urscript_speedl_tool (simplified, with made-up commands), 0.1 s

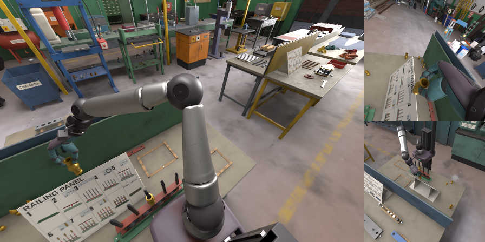R -439 476 252, -1 95 -31, -99 -6 -15, 16, tips 15 30 124, 24 61 125, 6 61 125, -10 43 55, -22 42 51. Base. Head -31 45. Camera 856, 0 71 71, 100 0 0

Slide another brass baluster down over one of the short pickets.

speedl(in_tool([0.205, -0.132, 0.011, 0.21, -0.01, -0.48]), a=5)
rq_move(252)
set_thumb([0.000, 0.000, 0.000])
set_index([0.000, 0.000, 0.000])
set_middle([0.000, 0.000, 0.000])
set_ring([0.000, 0.000, 0.000])
set_little([0.000, 0.000, 0.000])
set_base([0.000, 0.000, 0.00])
set_head([0.00, 0.00])
